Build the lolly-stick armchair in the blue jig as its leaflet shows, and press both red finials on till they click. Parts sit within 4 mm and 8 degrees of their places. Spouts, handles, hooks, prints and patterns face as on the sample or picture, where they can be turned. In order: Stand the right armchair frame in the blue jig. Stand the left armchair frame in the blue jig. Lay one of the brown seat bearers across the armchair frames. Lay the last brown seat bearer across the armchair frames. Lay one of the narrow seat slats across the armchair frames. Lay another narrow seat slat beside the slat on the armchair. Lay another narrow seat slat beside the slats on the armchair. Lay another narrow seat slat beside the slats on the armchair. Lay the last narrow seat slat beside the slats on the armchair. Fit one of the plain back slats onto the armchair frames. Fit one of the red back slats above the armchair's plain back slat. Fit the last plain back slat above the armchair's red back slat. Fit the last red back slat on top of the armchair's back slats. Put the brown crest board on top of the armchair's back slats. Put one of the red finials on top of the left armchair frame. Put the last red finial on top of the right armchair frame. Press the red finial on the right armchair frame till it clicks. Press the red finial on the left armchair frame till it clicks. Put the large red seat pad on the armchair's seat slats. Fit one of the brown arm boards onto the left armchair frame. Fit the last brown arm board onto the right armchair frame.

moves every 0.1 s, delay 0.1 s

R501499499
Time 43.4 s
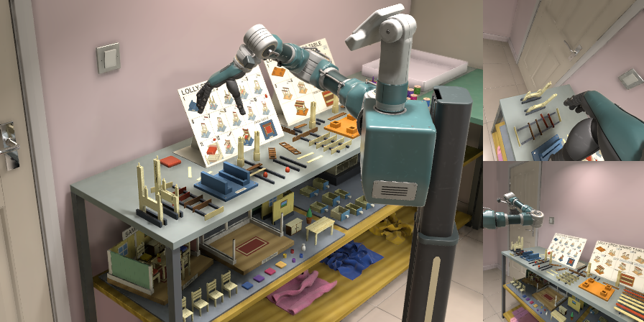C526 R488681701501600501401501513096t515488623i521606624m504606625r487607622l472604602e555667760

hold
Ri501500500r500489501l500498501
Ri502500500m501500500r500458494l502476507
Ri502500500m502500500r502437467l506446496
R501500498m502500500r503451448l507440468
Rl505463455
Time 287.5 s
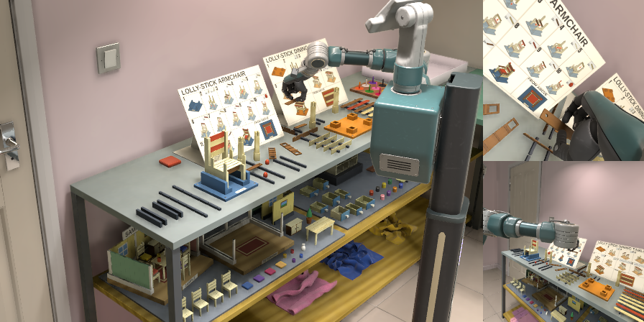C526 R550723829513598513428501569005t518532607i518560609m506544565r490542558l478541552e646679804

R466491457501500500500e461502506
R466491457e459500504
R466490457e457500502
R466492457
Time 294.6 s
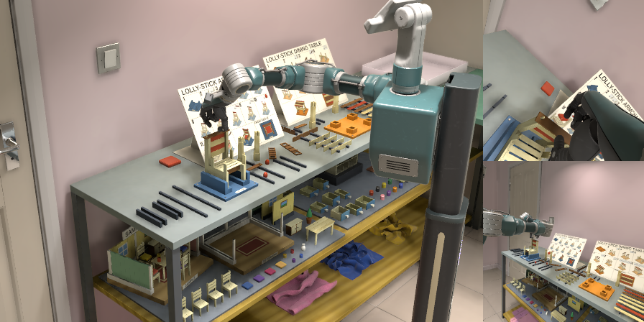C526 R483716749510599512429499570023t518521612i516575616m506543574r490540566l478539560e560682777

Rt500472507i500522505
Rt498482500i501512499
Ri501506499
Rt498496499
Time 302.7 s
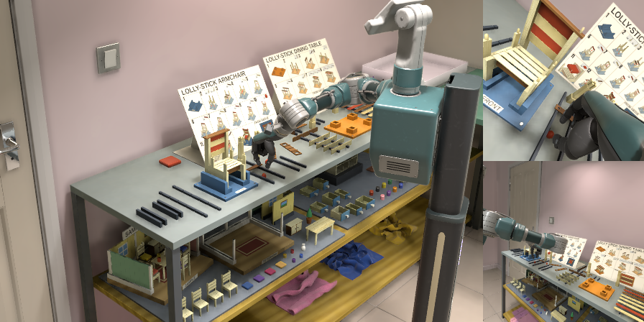C526 R521750758501600500423501564010t515529624i515565625m506544574r490540566l478539560e600701800

hold
hold
hold
R500501499
R500503499
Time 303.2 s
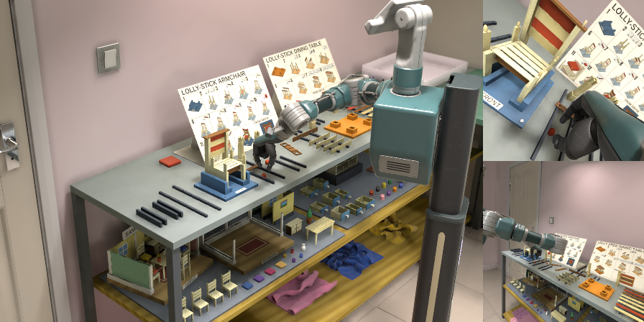C526 R522752758501600501424500565011t515529624i515565625m506544574r490540566l478539560e600701800

R501505498
R501505498
R500505498
R500505499500501500500
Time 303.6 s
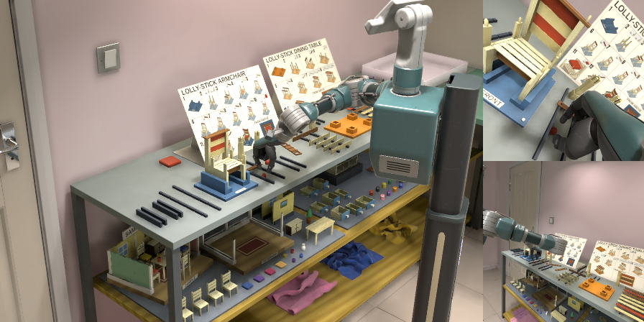C526 R522754758501600501424500565011t515529624i515565625m506544574r490540566l478539560e600702799

R500505499
R501505499
R501506498
R501506499
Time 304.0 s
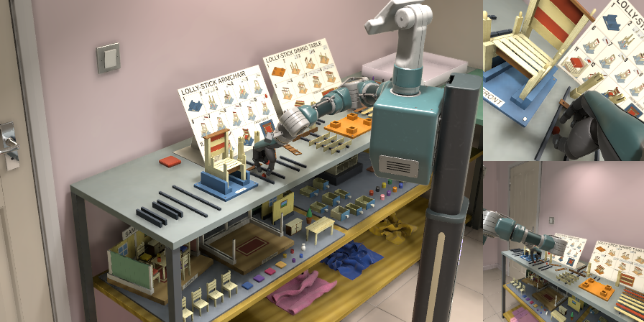C526 R522756758501600501425500566011t515529624i515565625m506544574r490540566l478539560e600703799

R500505499
R500504499
R500503499
R501502499
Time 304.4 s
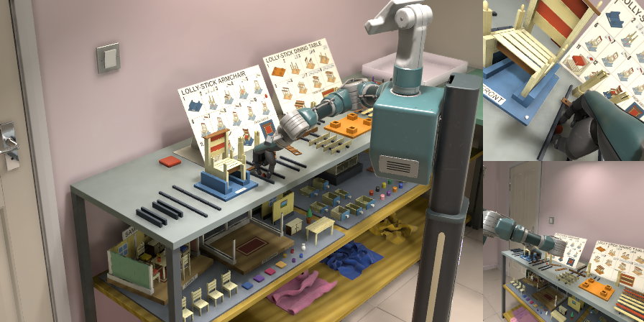C526 R522759758501600501425500566011t515529624i515565625m506544574r490540566l478539560e600705799

R501502499
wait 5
Ri499501500
hold
Ri499500500
R500499498t500504500i501495500
hold
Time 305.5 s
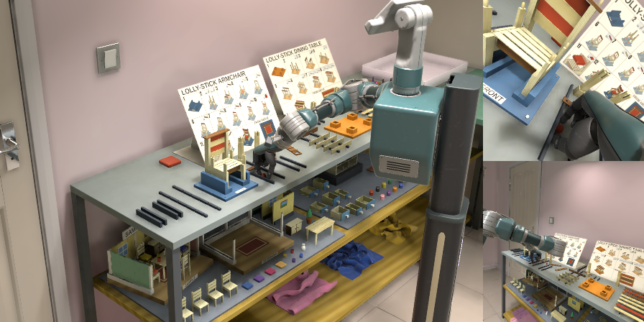C526 R522759758501600501425500566011t515529624i515565625m507544574r490540566l478539560e600705799

Rt500504500i501495500
Rt499504500i500495500
Ri500495500
R501500498t500501500i500497499
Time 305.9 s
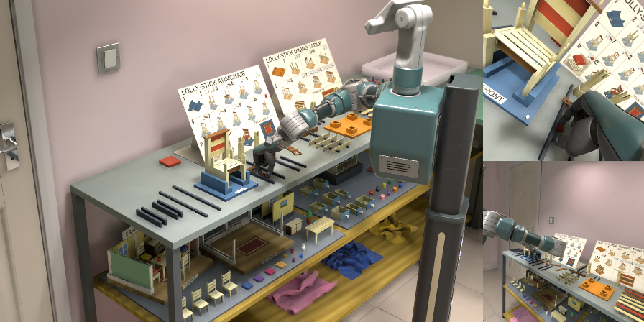C526 R522759758501600501425500566004t515532624i516560626m507544574r490540566l478539560e600705799

Rt501506498i501493497m500500498r500500498l501500498
Rt501506498i501494498m500500497r500500497l501500497
Rt501507498i501494499m500500497r500500497
R500496499m500500497r500500497l500500497
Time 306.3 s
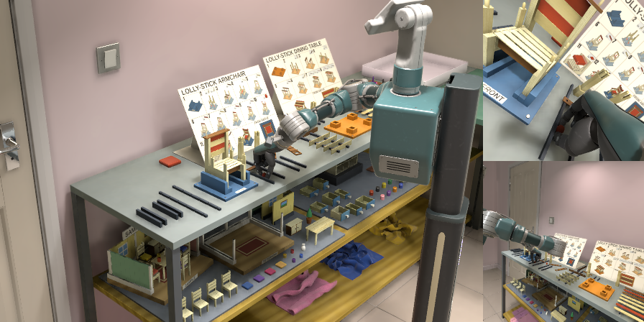C526 R522759757501600501425500566003t515533624i516558625m507544572r490540564l479539558e600705798

R501492500m500500497r500500497
R500484500i501494498m500500497r500500497l500501498
R498475499t501505499i501495498m500500497r500501498l500501498
R492466496i500496498l500501499
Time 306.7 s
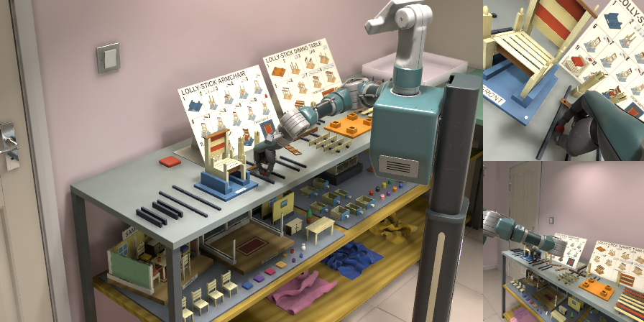C526 R522756758501600501425500566002t515533624i516558626m507544569r490540561l479539555e600704799

R485460493
R481455491m500500501e476481496
R479453491
R478452491
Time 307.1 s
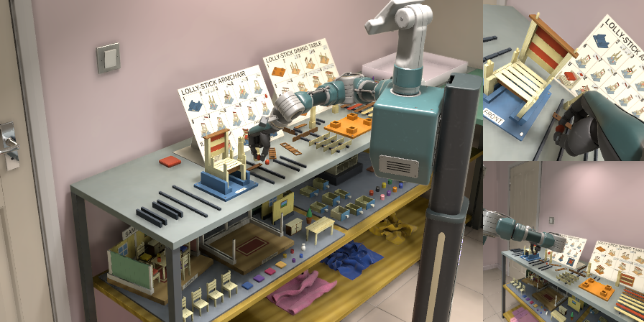C526 R516740756501600501425500566003t515533624i516558625m507544567r490541560l479540554e593698798

R477453490
R474456488
R468460487
R463466485
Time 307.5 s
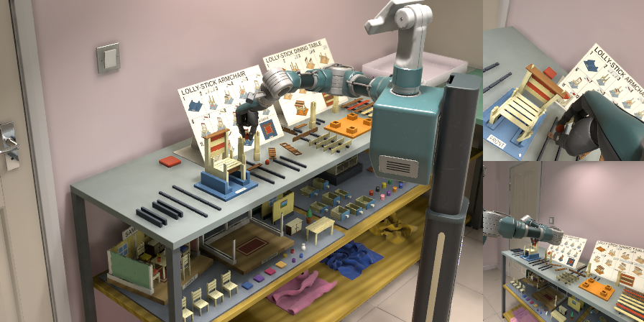C526 R506720752501600500425501566003t515534624i516559625m507544568r490541560l478540554e581690793

R460472484e467482476
R460481484e471485476
R462491485e474491476
R468499488501501501500e479495479
